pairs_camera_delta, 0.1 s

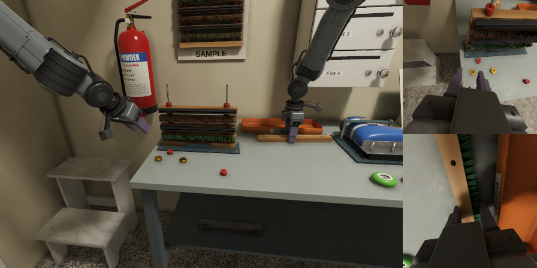R 375 12 883, 3 91 41, 6 -41 91, 44. L -202 -22 688, 28 42 86, 92 14 -37, 36. Base. Camera 402, -3 -91 -41

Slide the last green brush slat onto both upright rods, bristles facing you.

R: position x=-3 y=-19 z=-9 rotation rx=+0.5 ry=+1.0 rz=+0.2 grip=-15 | L: position x=+0 y=+0 z=+0
